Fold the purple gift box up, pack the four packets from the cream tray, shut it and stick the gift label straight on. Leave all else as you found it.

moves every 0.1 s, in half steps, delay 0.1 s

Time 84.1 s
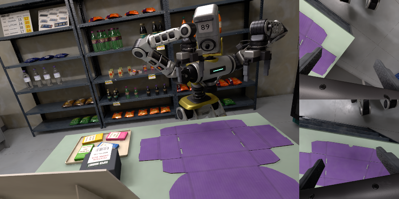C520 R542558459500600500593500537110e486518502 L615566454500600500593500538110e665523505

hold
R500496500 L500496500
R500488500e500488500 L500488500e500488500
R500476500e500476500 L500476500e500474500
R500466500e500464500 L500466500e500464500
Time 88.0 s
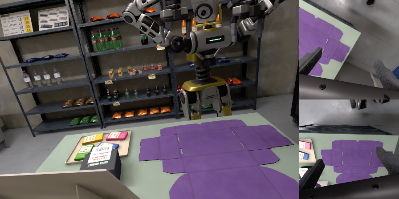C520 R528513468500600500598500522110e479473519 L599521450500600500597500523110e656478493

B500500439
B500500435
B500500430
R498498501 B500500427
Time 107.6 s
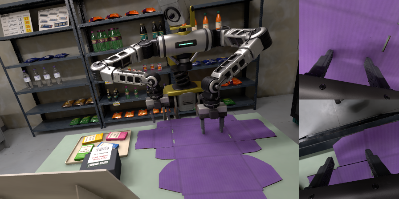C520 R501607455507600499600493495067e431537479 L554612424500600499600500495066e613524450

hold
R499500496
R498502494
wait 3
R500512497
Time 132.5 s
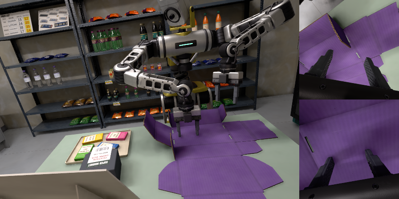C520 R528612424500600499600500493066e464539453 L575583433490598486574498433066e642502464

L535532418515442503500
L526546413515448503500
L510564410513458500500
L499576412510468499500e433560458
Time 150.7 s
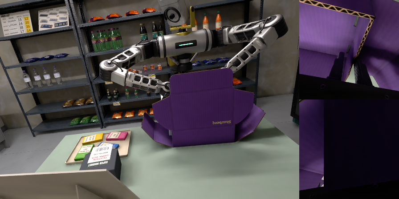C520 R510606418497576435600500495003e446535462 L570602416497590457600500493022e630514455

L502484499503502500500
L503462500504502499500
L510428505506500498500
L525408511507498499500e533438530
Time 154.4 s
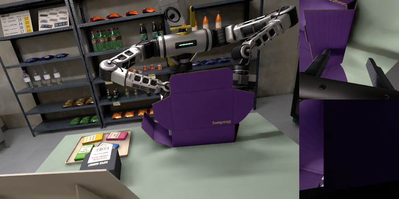C520 R510606418497575434600500495003e446535462 L577583421481592467598519495076e648506467

L460546500489498478500
L476550499487500482500
L490550498490500488500
L503554495492500494500
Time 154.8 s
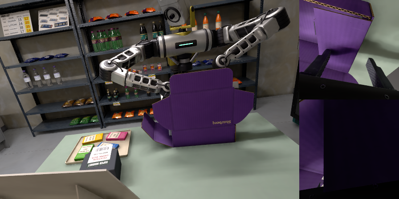C520 R510606418497575434600500495003e446535462 L567591421496591460600503495076e632508457

L510556494492500499500e494530492
L515552496e503530497
L517544499497502500500e508530501
L514528498497500500500e510518502
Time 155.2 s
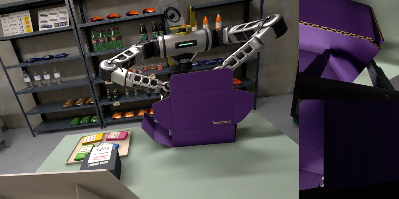C520 R510606418497575434600500495003e446535462 L569603420497589455600500495077e630515455

hold
hold
hold
hold
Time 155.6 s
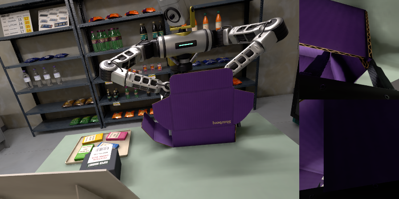C520 R510606418497575434600500495003e446535462 L570606420497588453600501495077e631517455

R499502498500500500500
hold
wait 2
R500500500
hold
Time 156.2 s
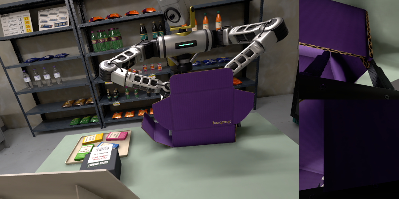C520 R510606418497575434600500495003e446535462 L570606420497589454600500495077e631517455

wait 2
R500500500500500500519 L500500500500500500460
L500500500500500500460
L500502500500500500460
L503502497499500498460
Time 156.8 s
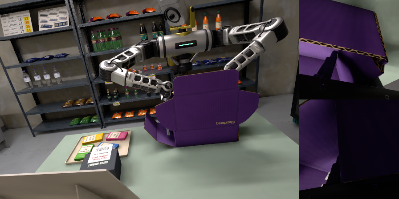C520 R510605418497575434600500495022e446535462 L570606420497589454600501495039e631517455

hold
hold
hold
hold
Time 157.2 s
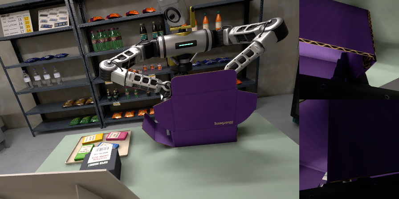C520 R510605418497576435600500495022e446535462 L571606420498588453600500495012e631517455

L496500501501500502496
R498498501
R497490503 L494500502501502502504
R497460503500500500500 L497502503
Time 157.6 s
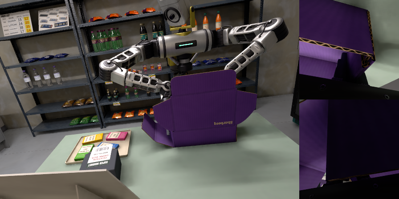C520 R510605418497576435600500495022e446534462 L571606420498588453600500495011e631517455

R495420504507500499500 L500508500500500500500
R491410511521500500500e479432510 L502512499
R483426520538502499500 L503514500
R464444523544502497500 L503520500
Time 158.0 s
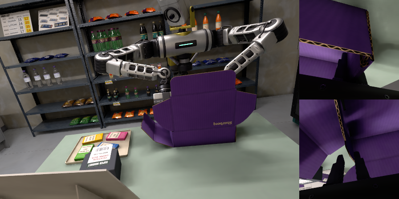C520 R508589420497583444600500495022e442526464 L570607420497588453600500495010e631518455

R437458522540500495500 L504526502
R412472517526498494500 L504528502e508534501
R396488510511500491500 L504532502e511538504
R392504505501500486500 L506536500e504532502
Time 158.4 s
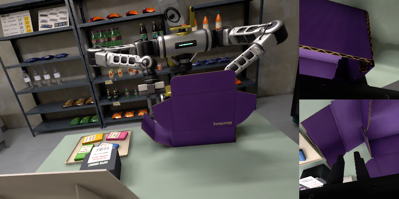C520 R492581425501594465600497495022e432518476 L571608420497588453600500495009e631520455

R395514506500500479500 L506542500
R415526504501500467500 L507542499
R439536499499500456500
R465548496496500459500 L506532500
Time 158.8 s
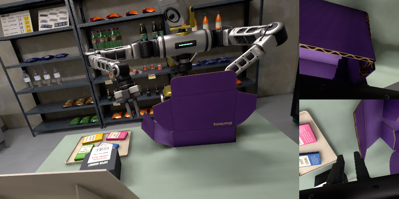C520 R472584427521591465597476495022e419522500 L571609420497589454600500495009e632522456

R488560495497500469500 L503520500
R503556495500500482500 L503514500
R510540497
R510522499 L502514499
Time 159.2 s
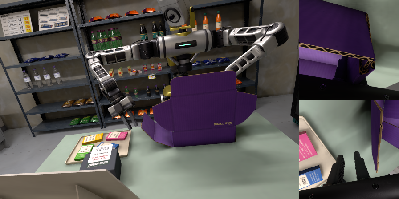C520 R469596426539584463590456495022e418524507 L571609420498589455600500495009e632522456

hold
R502502499
hold
L502514499497500500510
L502508499497500500505
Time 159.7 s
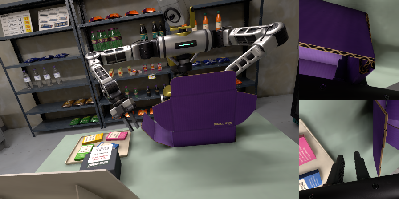C520 R470598426539585463590457495022e418525506 L571609420498589455600500495009e632522456

L502502499
L500496497
L499488498
L499488498
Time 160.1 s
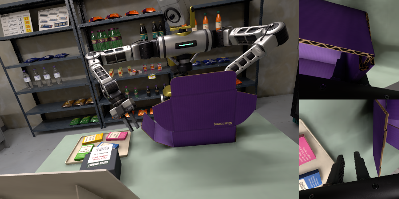C520 R470598426539585464590457495022e418525506 L571608420497589455600500495014e633521456

L500494500497500500497
L500500500500500500496
hold
L500500500
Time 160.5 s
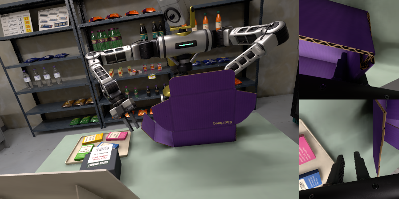C520 R470598426539585464590457495022e418525506 L570606420498589454600500495012e633521456

hold
hold
L500500500498500501503
hold
L501500502
